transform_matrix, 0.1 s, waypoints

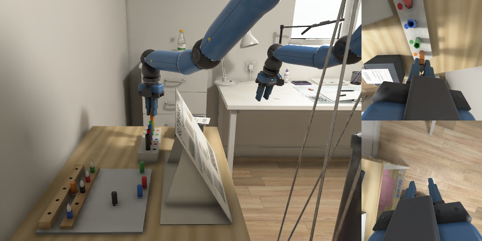R 656 80 953, 30 10 -95, 43 -90 5, 34. L 514 577 924, 0 0 -100, 41 91 0, 15. Base. Camera -696 461 1345, 94 0 -35, 0 -100 1
right matrix: 0.849 0.433 0.304 0.656 0.425 -0.900 0.096 0.080 0.315 0.048 -0.948 0.953; gripper: 0.034
left matrix: -0.911 0.412 -0.001 0.514 0.412 0.911 0.001 0.577 0.001 0.001 -1.000 0.924; gripper: 0.015
base: 0.000 0.000 0.000

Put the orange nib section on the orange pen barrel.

right matrix: 0.849 0.433 0.303 0.656 0.425 -0.900 0.095 0.081 0.314 0.048 -0.948 0.952
left matrix: -0.263 0.965 -0.001 0.514 0.965 0.263 0.002 0.578 0.002 -0.001 -1.000 0.922; gripper: 0.000
base: 0.000 0.000 -0.001
